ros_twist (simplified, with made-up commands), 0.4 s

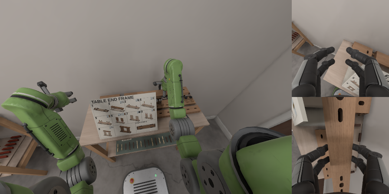R 577 -227 1065, 21 0 -98, 98 0 21, 52, tips 18 -34 146, 18 34 146, -18 34 146, -18 -35 146. L 510 355 1178, 66 24 -71, 39 -92 6, 29, tips 18 22 147, 18 -22 147, -18 -22 147, -18 22 147. Base. Camera 111 -13 1585, 65 -11 -75, -17 -98 0

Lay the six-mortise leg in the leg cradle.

right_twist: {linear: {x: -0.003, y: 0.000, z: 0.002}, angular: {x: 0.00, y: 0.00, z: 0.00}}
right_gripper: {position: 0.038}
right_thumb: {thumb_x: 0.000, thumb_y: 0.000, thumb_z: 0.000}
right_index: {index_x: 0.000, index_y: 0.000, index_z: 0.000}
right_middle: {middle_x: 0.000, middle_y: 0.000, middle_z: 0.000}
right_ring: {ring_x: 0.000, ring_y: 0.000, ring_z: 0.000}
left_twist: {linear: {x: -0.002, y: 0.001, z: 0.001}, angular: {x: 0.00, y: 0.00, z: 0.00}}
left_gripper: {position: 0.028}
left_thumb: {thumb_x: 0.000, thumb_y: 0.000, thumb_z: 0.000}
left_index: {index_x: 0.000, index_y: 0.000, index_z: 0.000}
left_middle: {middle_x: 0.000, middle_y: 0.000, middle_z: 0.000}
left_ring: {ring_x: 0.000, ring_y: 0.000, ring_z: 0.000}
cmd_vel: {linear: {x: 0.109, y: -0.126}, angular: {z: -0.003}}
